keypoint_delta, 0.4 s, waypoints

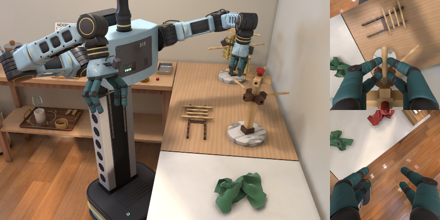R -160 466 776, 17 92 -35, -71 -14 -70, 66, tips 19 -41 131, 19 41 131, -19 41 131, -19 -41 131. L 313 581 1250, -6 100 4, 47 -1 88, 8, tips 18 11 131, 19 -13 130, -19 -12 131, -19 12 131. Base. Camera 897, 0 53 85, 100 0 0

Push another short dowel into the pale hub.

R500500501503500503496498496i500501500m500500500r500500500 L517501491497499494504499507t500497499i500508497m500508497r500493497 B500500499
